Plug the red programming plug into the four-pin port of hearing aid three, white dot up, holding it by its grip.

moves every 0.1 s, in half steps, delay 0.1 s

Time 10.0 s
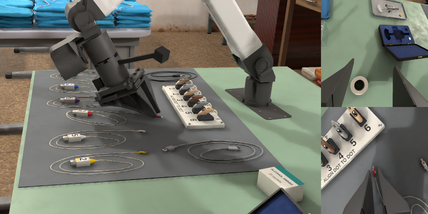C522 R502597470550586501471518406010 L556575327427566516507483598075

R502514502502500500490
hold
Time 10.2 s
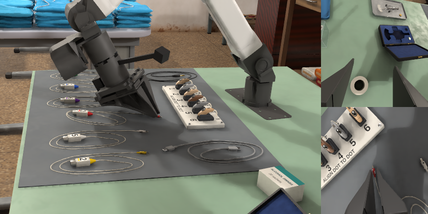C522 R502596470550586501470518406003 L556575327427566516507483598075

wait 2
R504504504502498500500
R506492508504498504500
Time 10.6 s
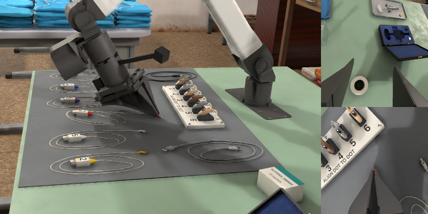C522 R502596470550586501470518406003 L556575327427566516507483598075

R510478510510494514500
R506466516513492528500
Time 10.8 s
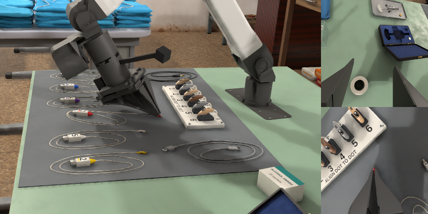C522 R503595471549587504471520406003 L556575327427566516507483598075

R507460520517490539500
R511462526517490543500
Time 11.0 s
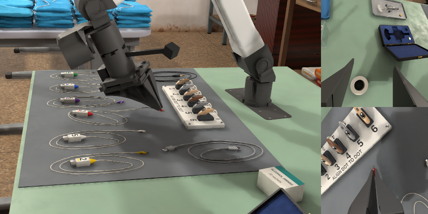C522 R503591473537592510472521406005 L556575327427566516507483598075

R519466531519490541500
R523470535519490541500
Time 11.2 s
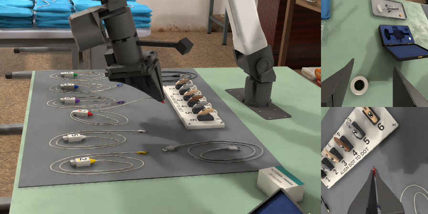C522 R505588476524596516472523407003 L556575327427566516507483598075

R525476539521490541500
R525480541521490541500
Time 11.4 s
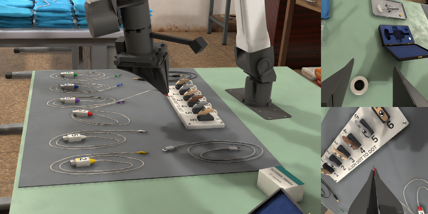C522 R507585479510597523472525407003 L556575327427566516507483598075

R525486539519488541500
R527490539519488541500
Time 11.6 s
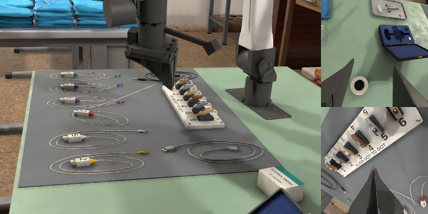C522 R509584483496596529472527408003 L556575327427566516507483598075

R527494537519490541500
R525498533519490541500
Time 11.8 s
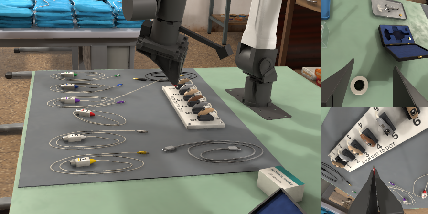C522 R512583487482592534471528409003 L556575327427566516507483598075

R523504529519490539500
R519508523517492533500
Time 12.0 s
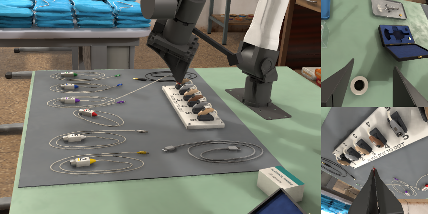C522 R514583489469587539471530409003 L556575327427566516507483598075

R516510514513494526500
R512510508511494524500
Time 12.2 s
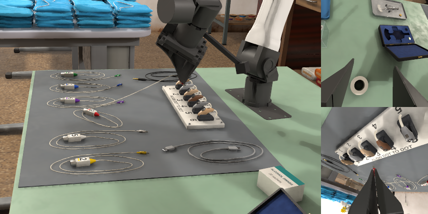C522 R515584491461582542470531410003 L556575327427566516507483598075

R508508504509496518500
R506506504506498514500
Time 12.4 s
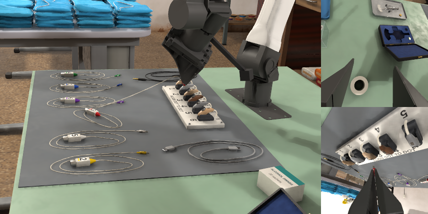C522 R516585491455578543470532410003 L556575327427566516507483598075

R502502502504498508500
hold
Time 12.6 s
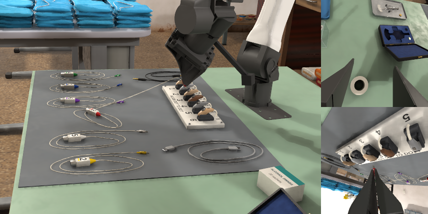C522 R516586491452576544469532411003 L556575327427566516507483598075

R500500500
hold
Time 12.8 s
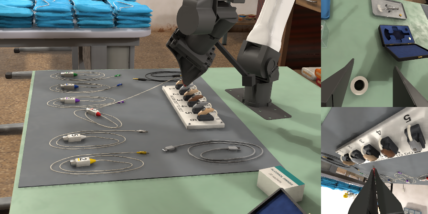C522 R516586491452576544469532411003 L556575327427566516507483598075

hold
R502504502498502502500
R502506502
R504508500
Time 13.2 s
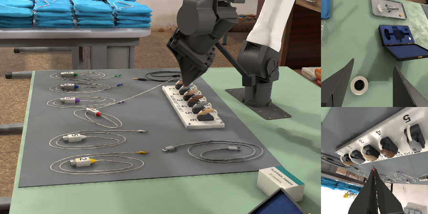C522 R516586491452576544468532411003 L556575327427566516507483598075

R504506500
R504506502
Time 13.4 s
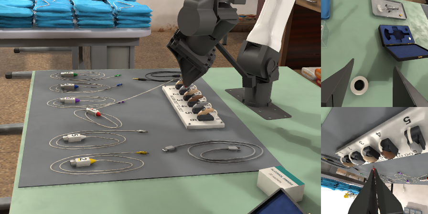C522 R517586491452576544468532411003 L556575327427566516507483598075

hold
R504506500498500498500
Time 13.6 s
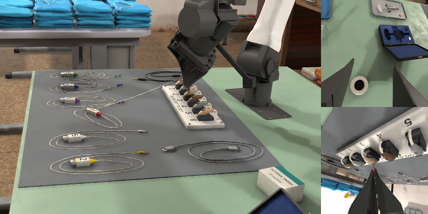C522 R517587492452576544468532411003 L556575327427566516507483598075

R508506502
R508506500
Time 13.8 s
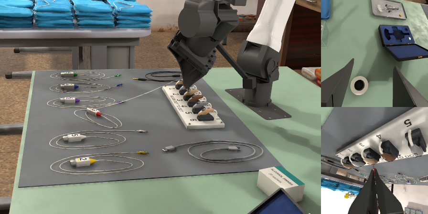C522 R517587491452576543468531410003 L556575327427566516507483598075

hold
R506506502502500496500
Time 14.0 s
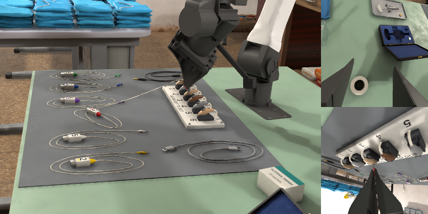C522 R517587491451576543468531410003 L556575327427566516507483598075

hold
hold
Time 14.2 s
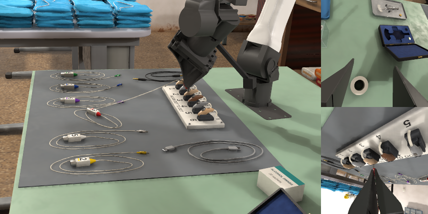C522 R517587491452576543468531410003 L556575327427566516507483598075

hold
R510506502
R514508504502500494500
R518510505502498492500
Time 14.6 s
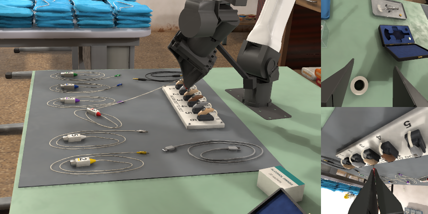C522 R517587491452576544468531410003 L556575327427566516507483598075

R522514505502498490500
R526518507
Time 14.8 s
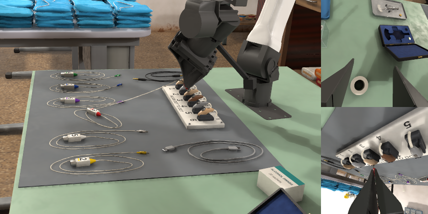C522 R518587491452576544469532410003 L556575327427566516507483598075

R530520509500500488500
R530520509
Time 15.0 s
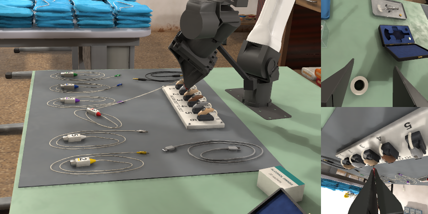C522 R518588491451575543468531410003 L556575327427566516507483598075

hold
hold
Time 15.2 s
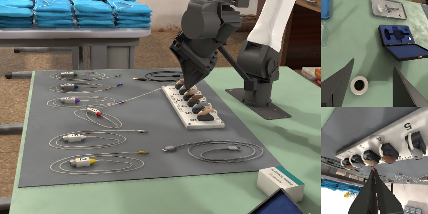C522 R518588492451575543468531410003 L556575327427566516507483598075

R528518509502500484500
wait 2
R534520509497488480500
R540522511493480474500
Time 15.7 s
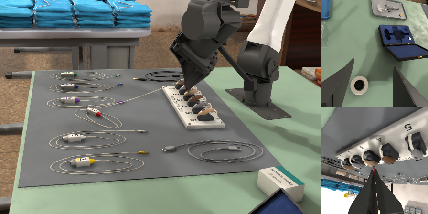C522 R518588492451576543469531410003 L556575327427566516507483598075

R544524511493484472500
R550526514499492470500
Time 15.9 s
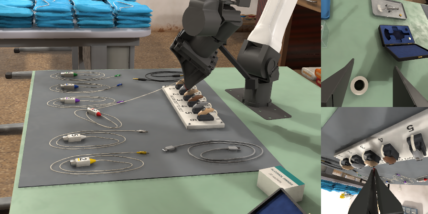C522 R518588492449578537475528407003 L556575327427566516507483598075

R556528516501496470500
R562530516503498468500
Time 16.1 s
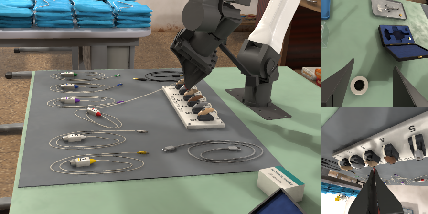C522 R518588492450579536477528407003 L556575327427566516507483598075

R567532518503498464500
R571534520505498462500
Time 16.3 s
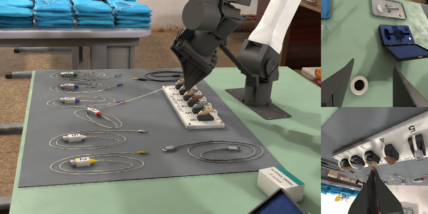C522 R518588492450579536477527407003 L556575327427566516507483598075

hold
R569530520505498462500
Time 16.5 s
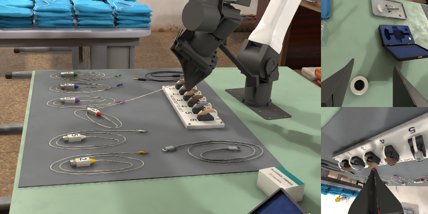C522 R519589492450579535477527407003 L556575327427566516507483598075

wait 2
R550522512505496472500
R532514507503498482500
R518508505502498490500
R508502502502498494500
R500500500500498498500
R496496498500498502500
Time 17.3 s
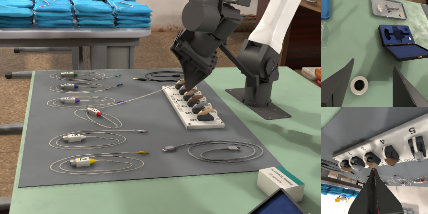C522 R518588492450579536476527407003 L556575327427566516507483598075

R494496498
hold
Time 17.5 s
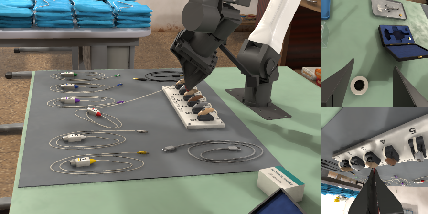C522 R518588492449579536477527407003 L556575327427566516507483598075

hold
R496496498500500502523
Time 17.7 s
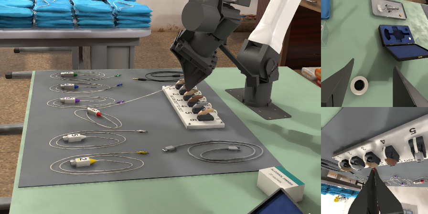C522 R518588492450579536477527407003 L556575327427566516507483598075

R498496498
R504488496498500500500
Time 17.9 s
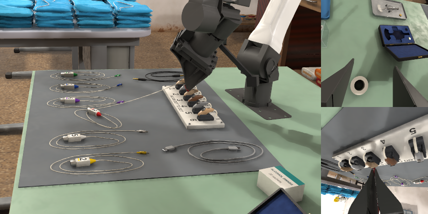C522 R518588492449579535477527407017 L556575327427566516507483598075

R512476490
R520462485498500498500
